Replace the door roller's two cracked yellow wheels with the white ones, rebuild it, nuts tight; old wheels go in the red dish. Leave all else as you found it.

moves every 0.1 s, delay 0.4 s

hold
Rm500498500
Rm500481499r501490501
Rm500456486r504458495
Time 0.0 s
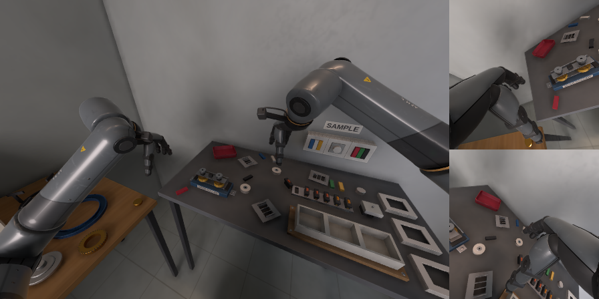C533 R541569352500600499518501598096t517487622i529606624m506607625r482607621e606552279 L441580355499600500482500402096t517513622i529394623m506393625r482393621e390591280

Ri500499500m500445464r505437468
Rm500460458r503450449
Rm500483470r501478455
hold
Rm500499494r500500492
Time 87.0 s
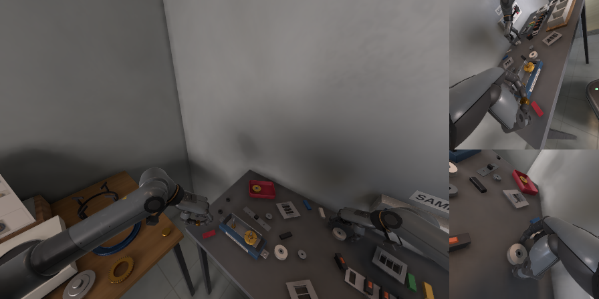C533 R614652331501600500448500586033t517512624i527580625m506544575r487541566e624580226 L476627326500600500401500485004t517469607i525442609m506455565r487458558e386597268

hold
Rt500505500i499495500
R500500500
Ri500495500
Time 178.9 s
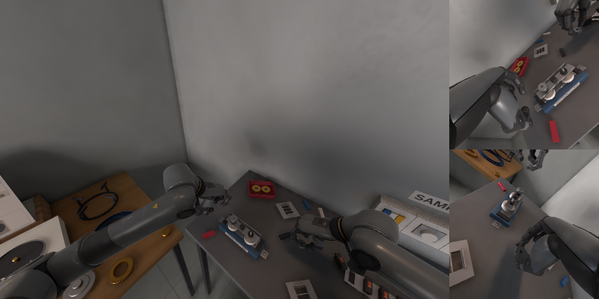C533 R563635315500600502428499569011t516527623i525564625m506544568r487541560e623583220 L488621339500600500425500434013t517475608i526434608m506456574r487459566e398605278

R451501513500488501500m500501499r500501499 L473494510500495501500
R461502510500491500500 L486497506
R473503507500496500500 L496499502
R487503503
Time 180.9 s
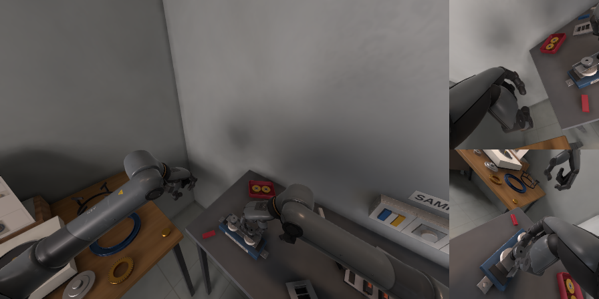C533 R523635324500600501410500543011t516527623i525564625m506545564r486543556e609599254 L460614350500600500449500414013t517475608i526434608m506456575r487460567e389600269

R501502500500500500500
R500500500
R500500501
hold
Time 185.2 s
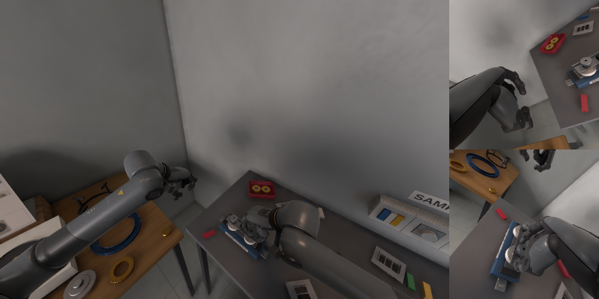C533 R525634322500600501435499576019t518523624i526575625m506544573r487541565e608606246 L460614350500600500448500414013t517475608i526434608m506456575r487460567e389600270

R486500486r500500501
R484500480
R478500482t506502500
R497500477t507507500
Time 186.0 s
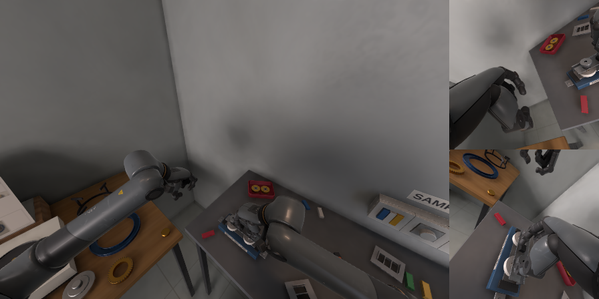C533 R519635321500600501436499577020t517520624i526570625m506544575r487541567e604608250 L460614350499600500449500414013t517475608i526434608m506456575r487460567e389600269

R522501517
R502501521i499494499
R478500525i500495499 L502499499
R476499506i500499500
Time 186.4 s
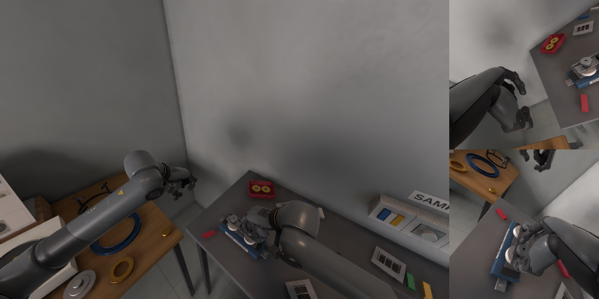C533 R525634322500600501435499576020t518523624i526575626m506544575r487541567e608606246 L460614350500600500448500414013t517475608i526434608m506456575r487460567e389600270

R486500484
R484500480i500501500
R478500482t506502500
R497500477t507507500 L499499499
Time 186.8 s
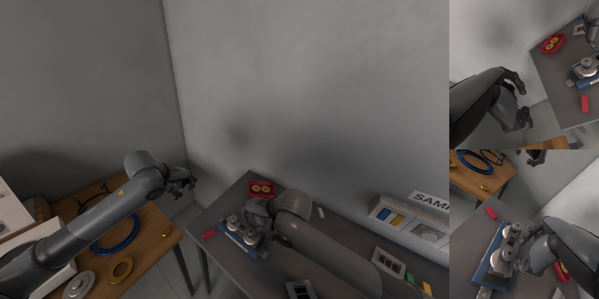C533 R523635330500600501436499577018t517522624i526570625m506544575r487541567e605605252 L460614350499600500449500414013t517475608i526434608m506456575r487460567e388600269

R521501475t505508499 L497501501
R523501493t501502500
R514500515t499500500
R517500520
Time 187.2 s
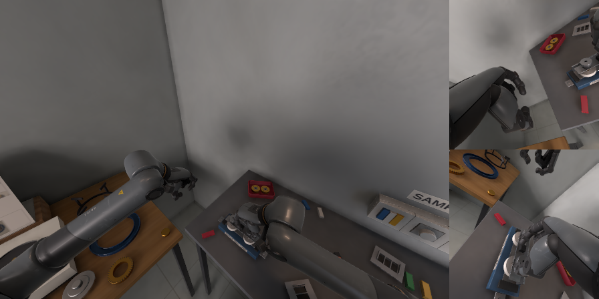C533 R518635321500600501436499576020t517521624i526570625m506544575r487541567e604608250 L460614350499600500449500414013t517475608i526434608m506456575r487460567e389600269

R522501516
R501502520i499495500
R477501525 L502499499
R476499508i500499500
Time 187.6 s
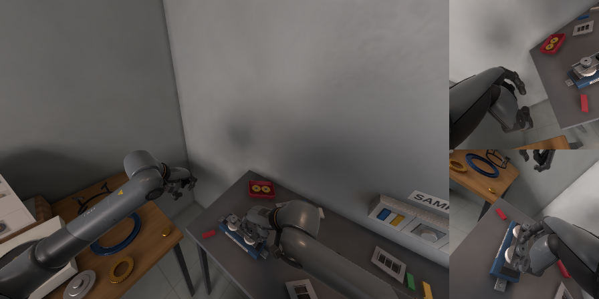C533 R525634322500600502435499576019t518523623i526574625m506544575r487541567e608606246 L460614350499600500448500414013t517475608i526434608m506456575r487460567e389600270

R487500485
R484500479t501500500
R478500482t505501501
R497501478t507505500
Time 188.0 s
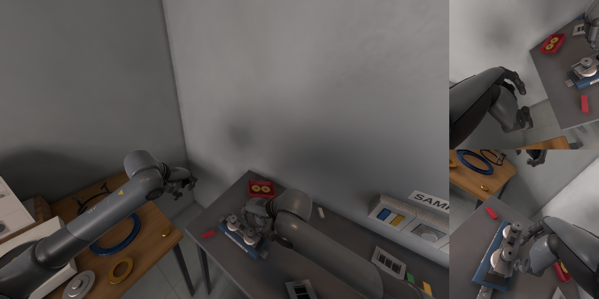C533 R523635330500600501436499577018t517522623i526570625m506544575r487541567e605605252 L460614350499600500449500414013t517475608i526434608m506456575r487460567e388600269

R522502475t505506500
R523501493t501502500
R513500514t499500500
R517500519
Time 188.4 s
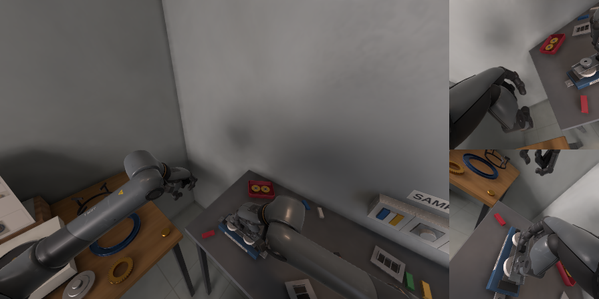C533 R519634321500600501436499577020t517521624i526570625m506544575r487541567e604608250 L460614350499600500449500414013t517475608i526434608m506456575r487460567e389600269

R522501517
R502503521
R478502525i500497500
R476499508i500499500
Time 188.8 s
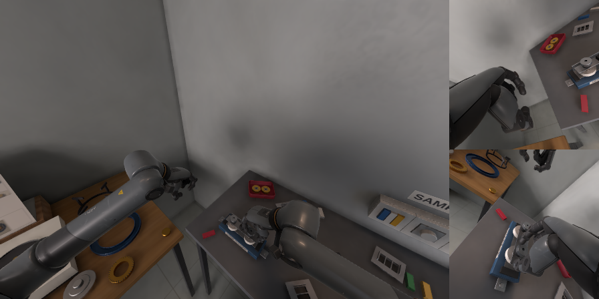C533 R526634323500600502435498576019t517522624i526573625m506544575r487541567e609604246 L460614350500600500449500414013t517475608i526434608m506456575r487460567e389600269

R486499485
R483500479
R478501482i500501500
R498502478t506505500
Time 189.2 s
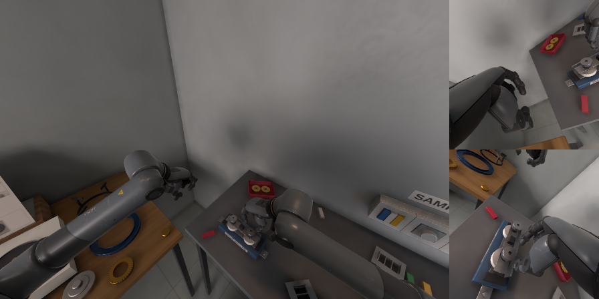C533 R523635330500600501436499576018t517522624i526570625m506544575r487541567e605605252 L460614350499600500449500414013t517475608i526434608m506456575r487460567e388600269

R523502475t504505500
R524500493t501502500
R514499514t499500500
R516500520
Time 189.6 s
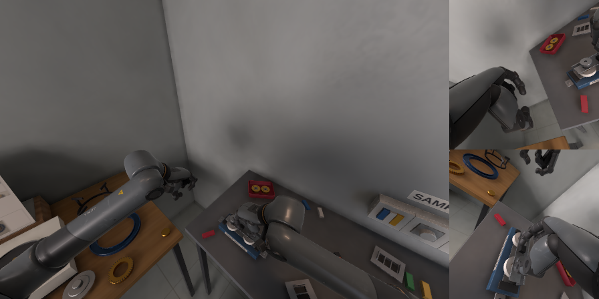C533 R517634323500600501435499576020t516520624i526570625m506544575r487541567e602608253 L460614350499600500448500414013t517475608i526434608m506456575r487460567e388600270

R521502516i500498500
R501504521i500498500
R477502526
R476499508
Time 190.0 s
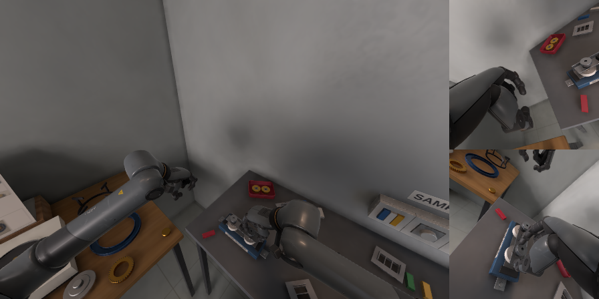C533 R525634322500600502435498576018t517523624i526572625m506544575r487541567e608605246 L460614350499600500448500414013t517475608i526434608m506456575r487460567e389600270

R487499484500499499500
R484500478500495500500
R478501482500491501500t505498501
R493503487500486501500t507500501
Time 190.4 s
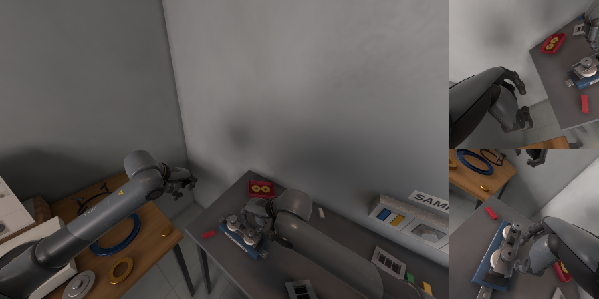C533 R523635330500600501436499576018t517522624i526570625m506544575r487541567e605605252 L460614349499600500449500414013t517475608i526434608m506456575r487460567e388600269

R512504492500482500500t508502500
R518506501500481500500t504501500
R512506507500482501500t501501500
R505504507500489501500t498500500
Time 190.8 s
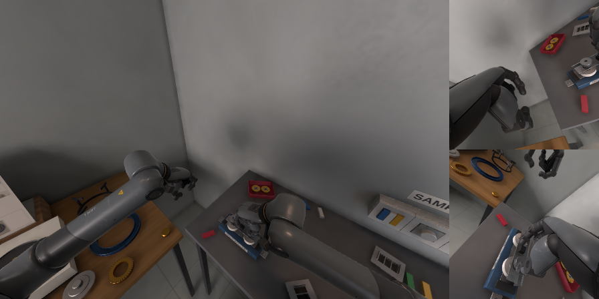C533 R517634324500600502428499570020t514520624i526570625m506544575r487541567e603606254 L460614350499600500448500414013t517475608i526434608m506456575r487460567e388600270

R501501503 L499500500
Rt498500500
hold
hold
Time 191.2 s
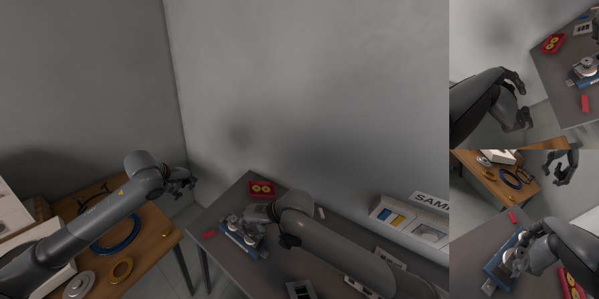C533 R522637324500600502413499549018t519522624i526570625m506544575r487541567e609600252 L460614350499600500449500414013t517475608i526434608m506456575r487460567e388600269

hold
R501501500
hold
hold
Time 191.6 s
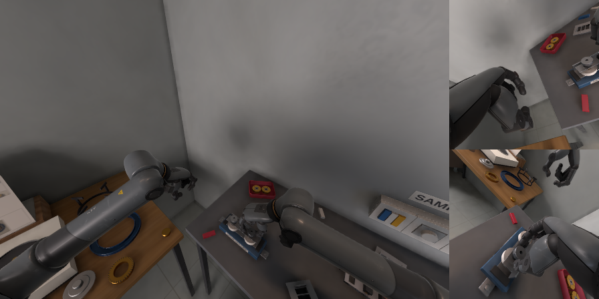C533 R523637324500600502412499548018t517522624i526570625m506544575r487541567e610599253 L460614350500600500448500414013t517475608i526434608m506456575r487460567e389600269

R501500499
hold
R500500500
Rt500506500i500495500
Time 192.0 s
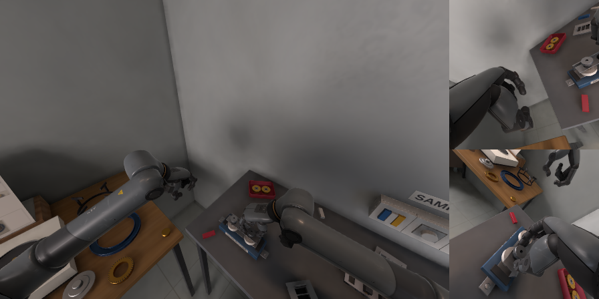C533 R523637324500600502412499548018t517522624i526570625m506544575r487541567e610600252 L460614350500600500449500414013t517475608i526434608m506456575r487460567e389600269

hold
Rt500505500i500495500
Rt500500499i500494500
Rt500507498i499493498
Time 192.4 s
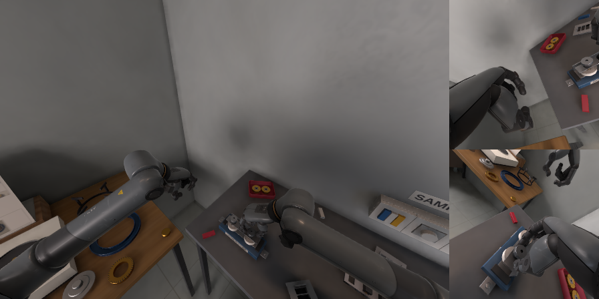C533 R523637324500600502412499548018t517522624i526570625m506544575r487541567e610599252 L460614350499600500449500414013t517475608i526434608m506456575r487460567e389600269

Rt502520494i499481493m500500497r500500497
Rt502525492i498478490
Rt502519495i498483494m500500497r500500497
R501499500500506500500t503520494i499482493m500500497r500500497
R501500500500518500500t504523492i498479491m500500497r500500497
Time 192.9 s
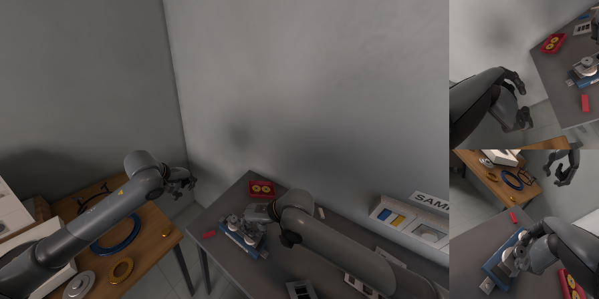C533 R523637324500600502412499548011t517526623i525564625m506544574r487541567e610599252 L460614350500600500449500414013t517475608i526434608m506456575r487460567e389600269

R501500499500527500500t504526491i498475489m500500497r500500497
R502499499500530500500t506525491m500500497r500500497
R502500500500530500500m500500497
R502500500500530500500t510527490i498473487m500500497r500501497
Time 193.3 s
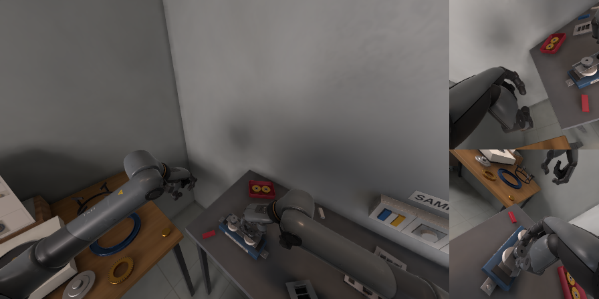C533 R523637324500600501416499554009t515528623i525564625m506544570r487541562e610600252 L460614350500600500449500414013t517475608i526434608m506456575r487460567e389600269

R502499500500524500500t510531488i497470485m500500497
R502499500500512499500t512530488m500501498
Rt515530488r500501499
Rm500501499
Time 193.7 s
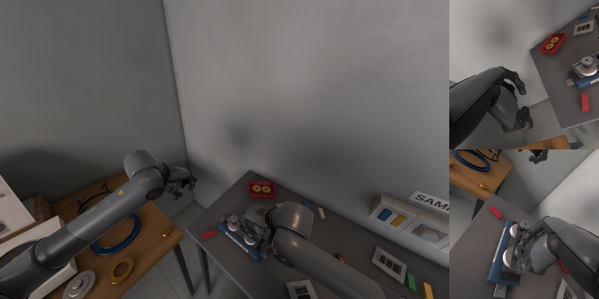C533 R523637323500600501447499585008t511529622i525564625m506544566r487541559e606608247 L460614350500600500449500414013t517475608i526434608m506456575r487460567e389600269

R503499501501501500500
Rt517530488
hold
R503499501t510516496i499484494
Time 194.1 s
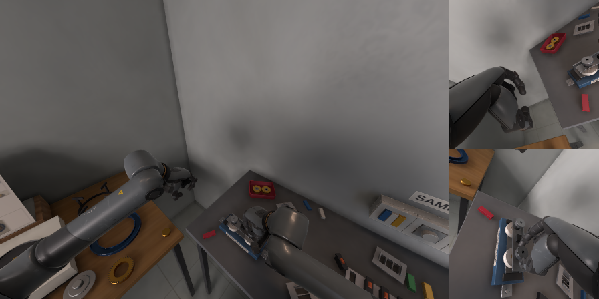C533 R523637323500600501461500592007t508530622i525563624m506545564r487542557e602612246 L460614349500600500448500414013t517475608i526434608m506456575r487460567e389600269

Rt499500500i500499500
R503498501t500499500i500501500
R503498500t500498500i500501500
R501496499t500498500i500501500
R500491499t500497500
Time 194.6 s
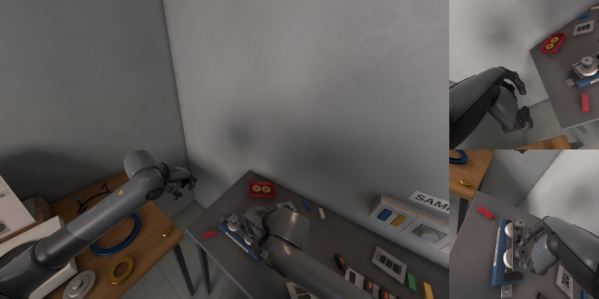C533 R523637323500600501461499592009t508529622i525564625m506545563r486542556e602612246 L460614350500600500449500414013t517475608i526434608m506456575r487460567e389600269

R505483498500499499500t503491501i501507500m500499504r500499504
R515475497500498499500t506486501i502515499m500498507r500498506
R526469498499496500500t507483501i502518500m500498507r500498507
R535467501499496500500t505483500i502516500m500500506r500499506
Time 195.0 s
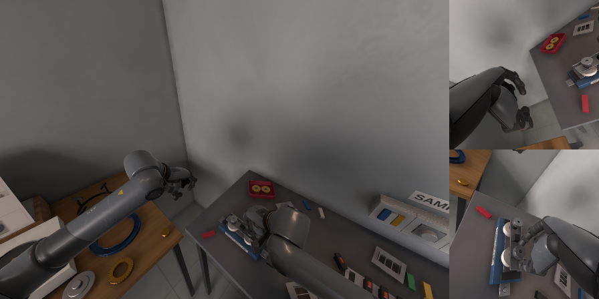C533 R524635323500600501462499592012t508527622i525567625m506545563r486542556e602611247 L460614349499600500449500414013t517475608i526434608m506456575r487460567e389600269

R539467500500496500500t503489500i501508500m500501505
R540468496500496500500r500500502
R532472493500496500500r500500501e506499482
R521481492500497500500m500500501e469542489
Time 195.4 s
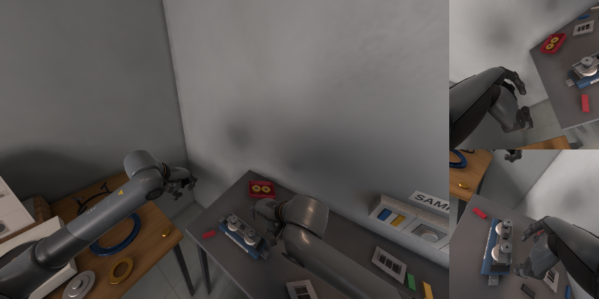C533 R532624323501600501458500591035t515512623i527584625m506543570r487540563e607607246 L460614350500600500448500414013t517475608i526434608m506456575r487460567e389600269

R514489492e435569499
R511495492e429559504
R505499495e457529504
hold
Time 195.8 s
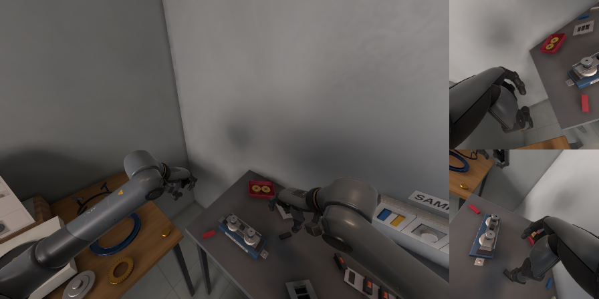C533 R547612321501600502453499588046t516503623i527589625m506544574r487540566e613601239 L460614350500600500448500414013t517475608i526434608m506456575r487460567e389600269

hold
hold
hold
hold
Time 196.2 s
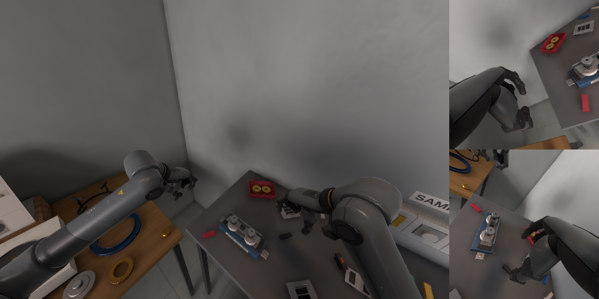C533 R551609318500600502452499588046t516503623i527589625m506544575r487540566e591623238 L460614349500600500449500414013t517475608i526434608m506456575r487460567e389600269

R498499500
R498499500
hold
hold
